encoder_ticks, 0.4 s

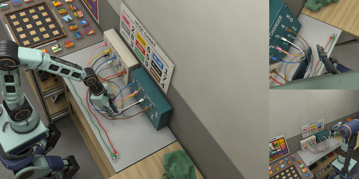R joints 0 3 -25 125 -19 32 44, 415 -241 188, 25 -33 -91, -81 -59 -1, 24. Torso joints 316. Base. Camera -12 -875 1543, 37 42 -83, 81 -58 6
2052,2080,1760,3471,1828,2410,2543,24,316,0,0,2048

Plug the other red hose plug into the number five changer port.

2113,2127,1692,3473,1795,2389,2658,24,316,0,0,2048
